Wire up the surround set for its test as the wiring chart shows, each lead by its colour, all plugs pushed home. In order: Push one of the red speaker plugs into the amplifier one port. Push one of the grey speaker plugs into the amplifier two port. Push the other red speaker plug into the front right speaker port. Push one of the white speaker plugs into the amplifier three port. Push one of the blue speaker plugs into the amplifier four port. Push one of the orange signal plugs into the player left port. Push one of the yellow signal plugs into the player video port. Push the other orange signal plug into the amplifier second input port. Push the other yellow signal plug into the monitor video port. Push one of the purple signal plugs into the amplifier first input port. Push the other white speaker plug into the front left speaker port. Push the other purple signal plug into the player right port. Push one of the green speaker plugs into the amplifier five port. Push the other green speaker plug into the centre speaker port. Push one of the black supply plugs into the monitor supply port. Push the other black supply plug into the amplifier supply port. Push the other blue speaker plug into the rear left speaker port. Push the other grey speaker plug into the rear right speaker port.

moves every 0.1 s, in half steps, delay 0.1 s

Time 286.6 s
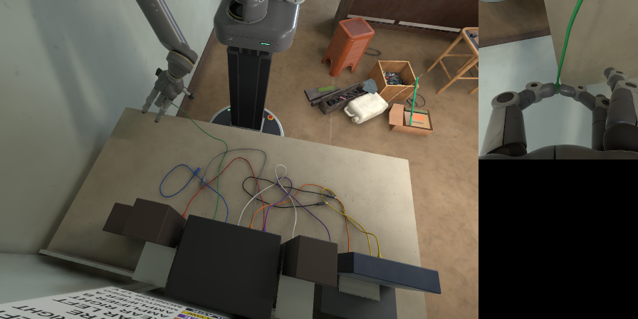C564 R419689410450586509462488408004t500484659i530593677m500511661r470592677e421552455

R499502506500502500500
R496502516500506500500
R495504528500510500500e498502516
R492506541500514500500e498502526
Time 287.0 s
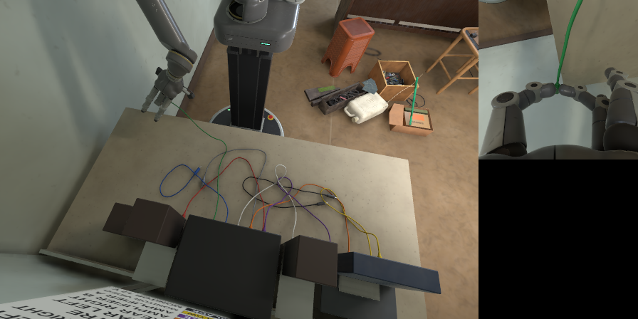C564 R419689412450586511459488410004t500484659i530594677m500511661r470594677e421552456

R490508551500518500500e501500529
R488508553500518500500e503500530
R489506545500516500500e504500528
R492504533500512500500e502500519
